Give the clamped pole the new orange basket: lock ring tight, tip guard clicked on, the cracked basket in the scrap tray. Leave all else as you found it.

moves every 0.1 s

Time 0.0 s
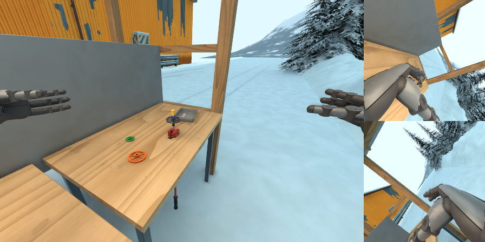C526 R580526328440497580580494560096t517487622i529606624m506607625r482607621e616599226 L412525343593490537533470410096t517513622i529394624m506393625r482393621e378590240 E497526

hold
R500498500 L500498500
R500495500e500495500 L500495500e500495500
R500490500e499490499 L500490500e500490500
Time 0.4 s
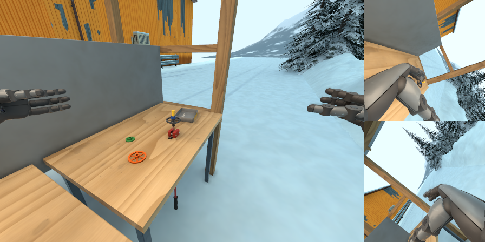C526 R580526328440497580580494560096t517487622i529606624m506607625r482607621e616599226 L412524343593490537533470410096t517513622i529394624m506393625r482393621e378590241 E497526

R500485499e499485499 L500485499e500485499
R500481499e500482500 L500481499e500482500
R500477500e501478502 L500477500e499478501
R500474500e503475504 L500474501e499475502
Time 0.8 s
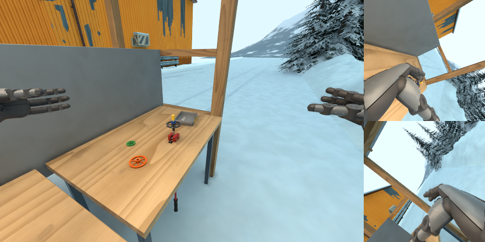C526 R580525328440497580580494560096t517487622i529606624m506607625r482607621e617599226 L412523343593490537533470410096t517513622i529394624m506393625r482393621e378591241 E497526

R500476500e502477502 L500476500e499477501
R500479500e500479500 L500479500e500480500
R500480500e499480499 L500480500e500480500
R500480500e500479499 L500480500e500480500
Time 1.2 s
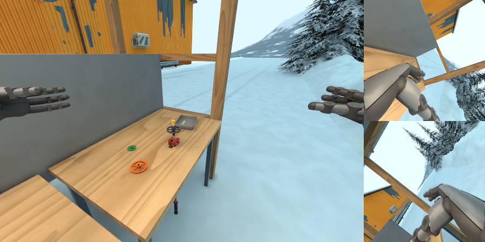C526 R580524328440497580580494560096t517487622i529606624m506607625r482607621e617598227 L412523343593490537533470410096t517513622i529394624m506393625r482393621e377590241 E497526

R500479500e501479500 L500479500e500480500
R500480500e500480500 L500480500e500480500
R500481500e499481499 L500481500e500480499
R500480500e499480500 L500480499e500480499
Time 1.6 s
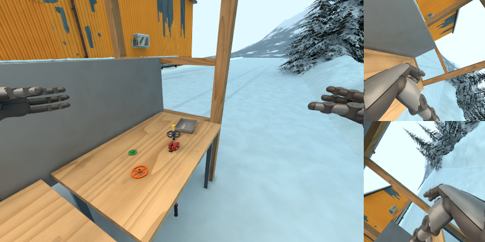C526 R580524328440497580580494560096t517487622i529606624m506607625r482607621e617598227 L412523343593490537533470410096t517513622i529394624m506393625r482393621e377590241 E497526

R500478500e500479501 L500478499e500479500
R500479500e500480500 L500479500e500479500
R500480500e500480499 L500480500e500479500
R500480500e500479499 L500479500e500479500
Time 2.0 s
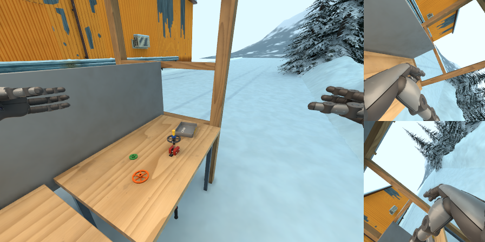C526 R580524328440497580580494560096t517487622i529606624m506607625r482607621e617598227 L412523343593490537533470410096t517513622i529394624m506393625r482393621e377590241 E497526

R500479500e500479500 L500479500e500479500
R500479500e500480500 L500480500e500480500
R500479500e500480500 L500479500e500480500
R500479500e500480500 L500479500e500479500
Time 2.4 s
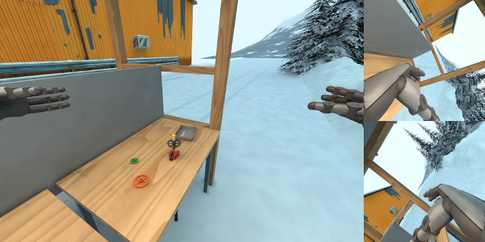C526 R580524328440497580580494560096t517487622i529606624m506607625r482607621e617598227 L412523343593490537533470410096t517513622i529394624m506393625r482393621e377590241 E497526

R500480500e499480499 L500480500e500480500
R500480499e499480499 L500480500e500480500
R500480499e500480499 L500479500e500479500
R500482500e499481499 L500481500e500481499
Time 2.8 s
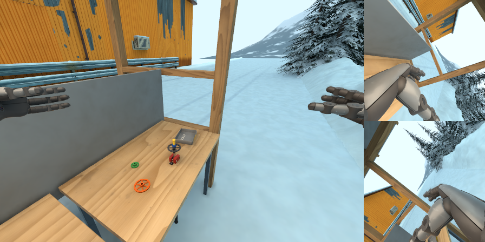C526 R580524328440497580580494560096t517487622i529606624m506607625r482607621e617598227 L412523343593490537533470410096t517513622i529394624m506393625r482393621e377590241 E497526

R500486500e497484496 L500486500e502484497
R500491500e497490497 L500492500e501490498
R500496500e499496499 L500496499
hold
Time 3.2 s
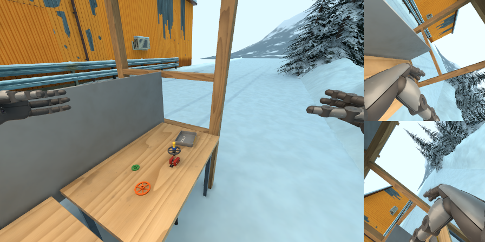C526 R580526328440497580580494560096t517487622i529606624m506607625r482607621e616599225 L412525343592490537533470410096t517513622i529394624m506393625r482393621e378590240 E497526

hold
R500499500
B500500493
B500500481
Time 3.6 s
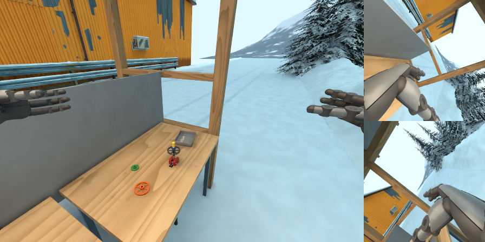C526 R580526328440497580580494560096t517487622i529606624m506607625r482607621e616599226 L412525343592490537533470410096t517513622i529394624m506393625r482393621e378590240 E497526

R501499499 L501499501 B500500465
B500500451
L503499501 B500500440
R503500500 B500500432
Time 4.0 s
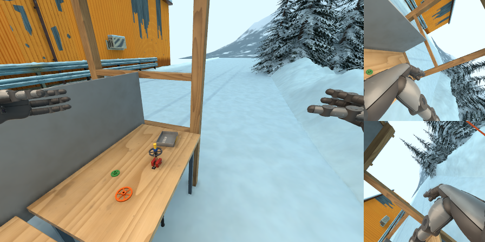C526 R581526327440497580580494560096t517487622i529606624m506607625r482607621e616599228 L412525343593490537533470410096t517513622i529394624m506393625r482393621e377590237 E497526

L502500500 B500500428
B500500426
B500500427
R500500499 B500500431
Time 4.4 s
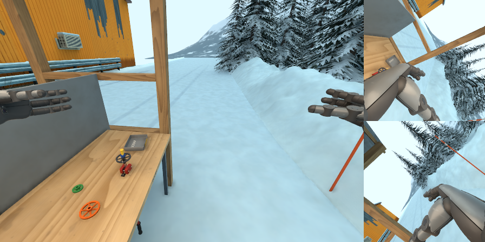C526 R581526327440497580580494560096t517487622i529606624m506607625r482607621e616599228 L413525343593490537533470410096t517513622i529394623m506393625r482393621e377590237 E497526

B500500439
B500500450
R498499500 L499499499 B500500462
B500500476
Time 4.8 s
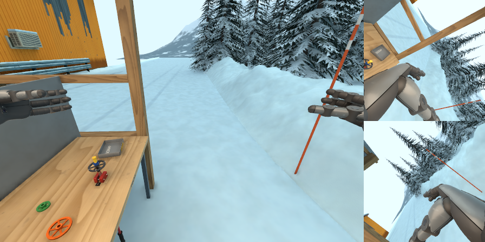C526 R581526327440496580580494560096t517487622i529606623m506607625r482607621e616599226 L412524343593490537533470410096t517513622i529394624m506393625r482393621e377590239 E497526

L497500499 B501500490
R498500501 L497500499 B510500490
B525500475
R500501505 L500502505 B538498457
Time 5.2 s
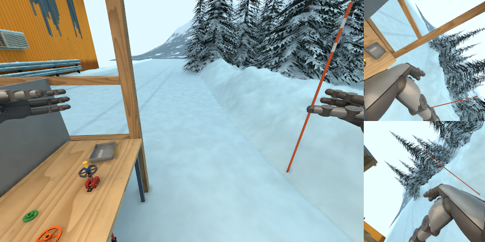C526 R580525328440496580580493560096t517487622i529606623m506607625r482607621e617599228 L412524343592490537533471410096t517513622i529394624m506393625r482393621e378590239 E497526

L503504512 B544498448
R504504509 B542498454
L503499501 B530499470
B513500488
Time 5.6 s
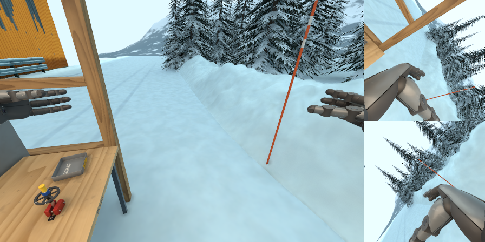C527 R581527327440497580580495560096t517487622i529606623m506607625r482607621e615598221 L412525343593491537532469410096t517513622i529394623m506393625r482393621e377589235 E497526

R497495486 L497495484 B503500507
L496495483 B502500522
B504500534
R499501507 L498502506 B507500545
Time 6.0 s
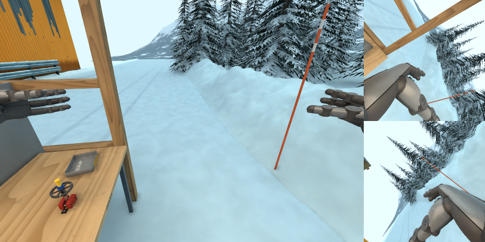C526 R580525328440496580580494560096t517487622i529606623m506607625r482607621e617599226 L412524343592490537533471410096t517513622i529394623m506393625r482393621e378590245 E497526

B511500554
R500502507 L500502505 B513500563
B513501570
L497499494 B513501576
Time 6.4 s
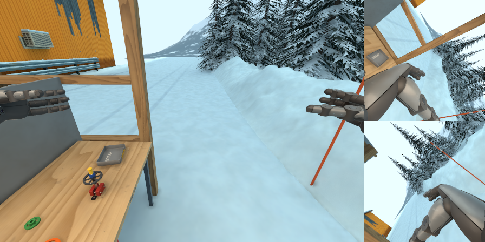C526 R580526328440497580580494560096t517487622i529606623m506607625r482607621e616598221 L412524343593490537533470410096t517513622i529394623m506393625r482393621e378590243 E497526

R497498496 B514501577
L499500500 B514501576
B514501574
B513501570
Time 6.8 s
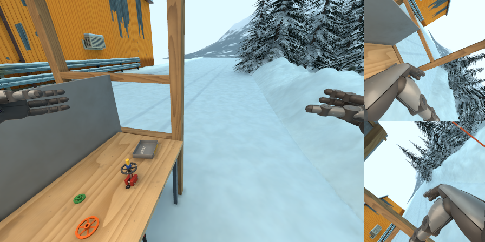C526 R580526328440497580580494560096t517487622i529606623m506607625r482607621e616598221 L411525343593490537533470410096t517513622i529394623m506393625r482393621e378590242 E497526

B512501562
B510500553
R500499497 L500499498 B508500541
B505500530
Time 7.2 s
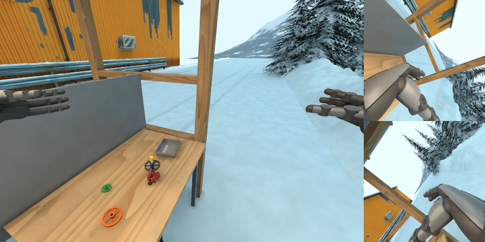C526 R580526328440497580580494560096t517487622i529606623m506607625r482607621e617598226 L411525343592490537533470410096t517513622i529394623m506393625r482393621e378590240 E497526

L504499501 B503500517
R503500498 L504499501
B501500500
B500500501
